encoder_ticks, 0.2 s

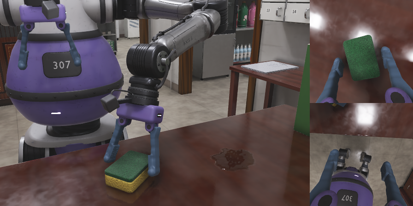R joints 98 13 -84 92 -81 98 -100, 445 -4 214, 0 0 -100, 0 -100 0, 100. L joints 85 33 -100 82 84 -55 9, 611 143 33, 28 -26 -93, -68 -74 0, 90. Torso joints 149. Camera 1122 69 350, -91 22 -34, 24 97 -1
3168,2191,1098,3093,1121,3163,915,100,3018,2419,911,2980,3009,1419,2146,90,149

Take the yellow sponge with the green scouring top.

3168,2191,1098,3093,1122,3163,914,100,3012,2417,911,2974,3005,1425,2145,90,149
